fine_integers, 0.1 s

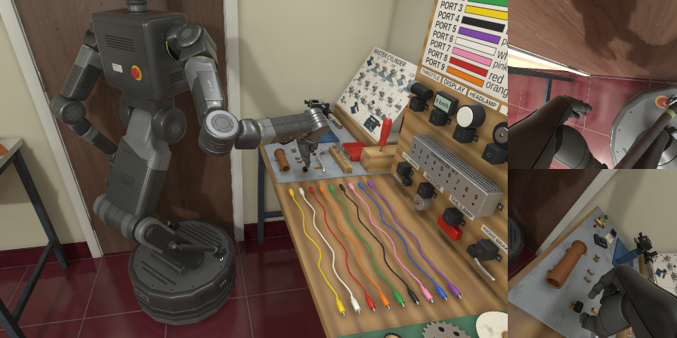R 183 -538 877, 12 -12 -98, 72 70 0, 14, tips 15 26 125, 16 67 126, 6 43 74, -10 40 66, -21 39 59. L -70 257 531, -11 -55 -83, 5 -84 54, 96, tips 15 12 123, 21 -106 124, 4 -106 125, -13 -107 122, -28 -104 102. Base. Camera -747 -974 1484, 69 49 -54, 58 -82 0
18250,-53837,87716,11594,27442,-967,1386,1550,2620,12479,1558,6665,12572,573,4347,7421,-965,3997,6580,-2116,3886,5937,-7041,25740,53137,25583,254,-1586,9600,1506,1201,12308,2108,-10571,12422,400,-10624,12529,-1252,-10688,12155,-2813,-10440,10220,0,0,0

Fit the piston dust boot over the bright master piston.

18333,-53796,85922,11604,27443,-962,1422,1537,2625,12482,1543,6650,12570,561,4353,7438,-966,3998,6592,-2065,3896,5860,-7046,25752,53129,25584,254,-1585,9600,1505,1201,12308,2108,-10565,12424,400,-10618,12530,-1252,-10691,12154,-2813,-10436,10222,-3,-4,-4
